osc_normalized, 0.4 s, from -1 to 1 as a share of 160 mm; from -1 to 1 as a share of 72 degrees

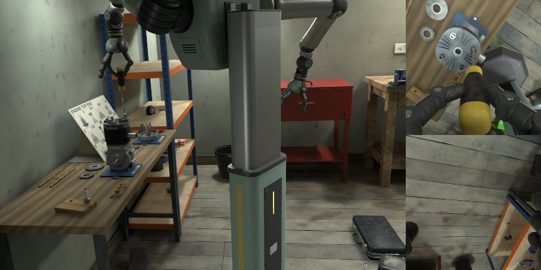R 94 -635 202, 26 5 -96, 62 76 21, 117, tips 0 -68 145, 23 67 147, 0 67 147, -23 67 147. L 547 41 437, 1 0 -100, -48 -87 -1, 19, tips 0 21 144, 23 -80 145, 0 -16 145, -23 -81 144. Base. Camera -784 1033 596, 64 -72 -27, -76 -65 -5

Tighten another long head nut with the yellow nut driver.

[0.002, -0.001, -0.001, 0.000, 0.000, 0.000, -0.87, 0.000, 0.000, 0.000, 0.000, 0.000, 0.000, 0.000, 0.000, 0.000, 0.000, 0.000, 0.000, 0.004, -0.003, -0.002, 0.000, 0.000, -0.361, 1.00, 0.000, -0.015, -0.006, 0.000, 0.000, 0.000, 0.000, 0.026, -0.008, 0.000, 0.000, 0.000, 0.000, 0.000, 0.000]
